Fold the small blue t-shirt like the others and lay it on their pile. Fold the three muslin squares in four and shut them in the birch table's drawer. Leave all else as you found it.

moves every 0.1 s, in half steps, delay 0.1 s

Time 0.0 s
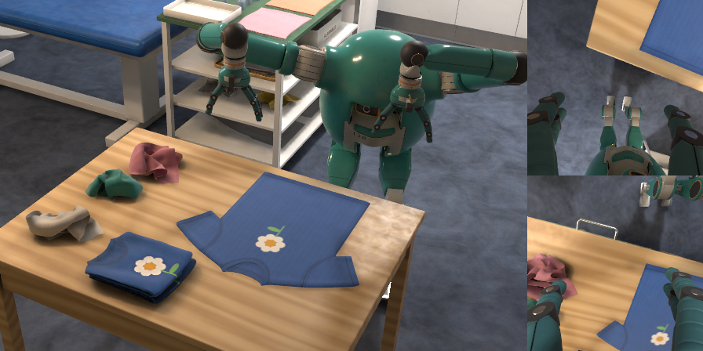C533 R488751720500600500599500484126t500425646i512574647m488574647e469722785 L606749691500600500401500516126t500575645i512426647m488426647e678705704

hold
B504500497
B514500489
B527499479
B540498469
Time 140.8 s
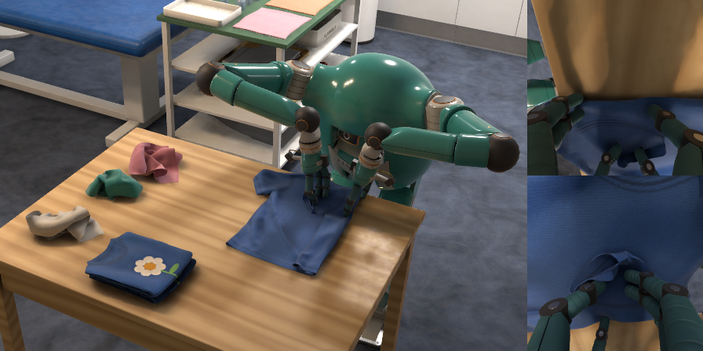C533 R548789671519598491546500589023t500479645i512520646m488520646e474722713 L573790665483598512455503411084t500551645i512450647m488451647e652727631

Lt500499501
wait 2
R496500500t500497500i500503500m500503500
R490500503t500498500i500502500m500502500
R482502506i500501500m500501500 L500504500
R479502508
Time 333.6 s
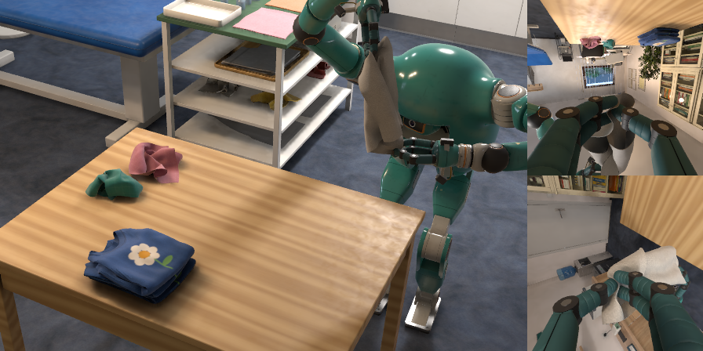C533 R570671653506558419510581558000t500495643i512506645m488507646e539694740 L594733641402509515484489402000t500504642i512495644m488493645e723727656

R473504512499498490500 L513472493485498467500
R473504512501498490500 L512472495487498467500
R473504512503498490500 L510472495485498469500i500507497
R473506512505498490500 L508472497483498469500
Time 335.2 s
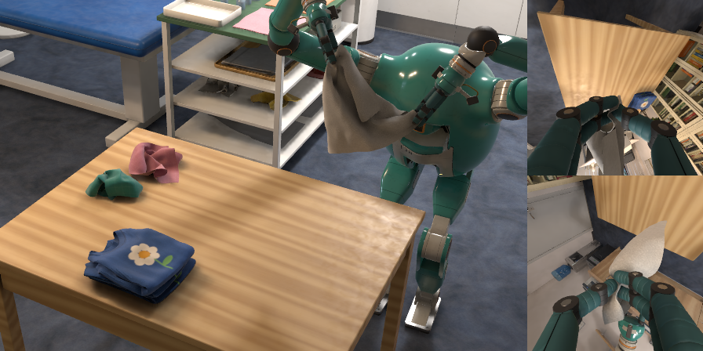C533 R548684664529561427531566568000t500495643i512506645m488507646e522708750 L602708639448583482470462413000t500504642i512496644m488493645e696691668

R486526505505498488500 L500468504478496474500e449478516
R486528505505498486500 L502470504474496476500e455482516
R489530507505498486500 L502470504472498476500e459484518
R491532507507498487500 L503470506474498478500e462484519
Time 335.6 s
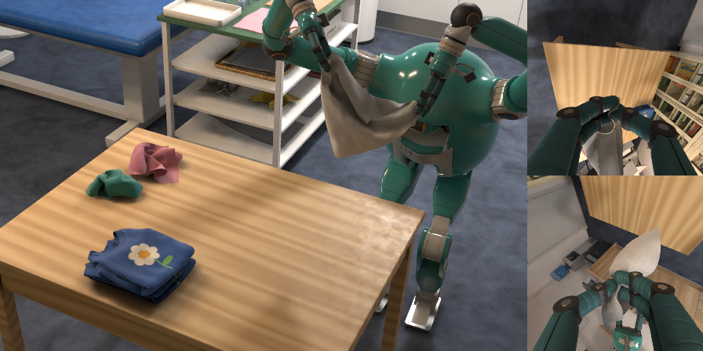C533 R545690665535561429537561570000t500495643i512506645m488507646e518713752 L603701640465587466464454419000t500504642i512496644m488493645e686687671

R491532507507498487500 L503468508474496478500e462484521
R490536505505498486500 L503470506472496478500e464482523
R492536505505498486500 L501470506472496478500e464486521
R493538507505498486500 L501470508474496478500e463490519
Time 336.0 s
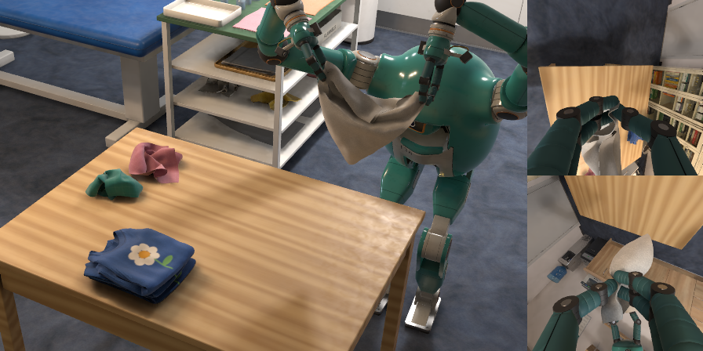C533 R544696666541560432541555573000t500495643i512506645m488507646e516717755 L604695640478584451459446427000t500503642i512496644m488493645e680685674

R494538504505500486500 L501472508474496478500e463494517
R496540504507500485500 L501472506474496478500e465496515
R498532504505498490500 L502478504478498482500e473500510
R498522502503498492500 L500484504485498487500e481500508
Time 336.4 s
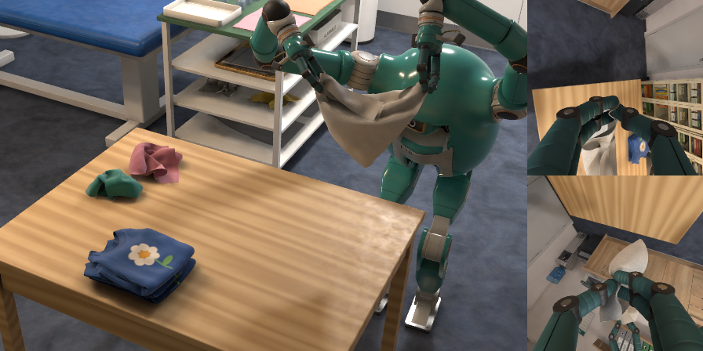C533 R543706667549558435546546576000t500495643i512506645m488507646e512724759 L604688642494574433450440437000t500503642i512496644m488493645e671683678

R500512500 L500492502491498493500
hold
hold
hold
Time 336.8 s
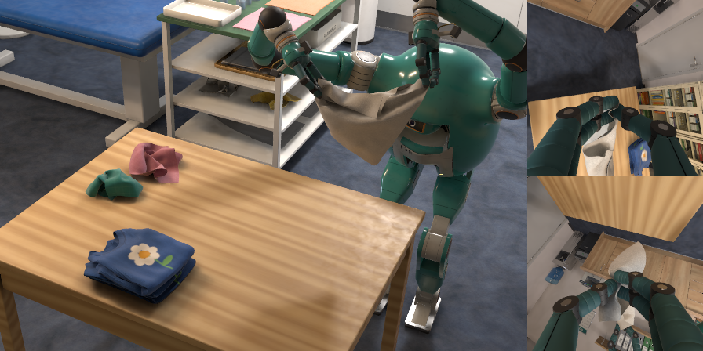C533 R543708667551557436547544576000t500495643i512506645m488507646e512725759 L604686642498571429448439440000t500503642i512496644m488493645e670683679

hold
hold
hold
R504510498500500496500
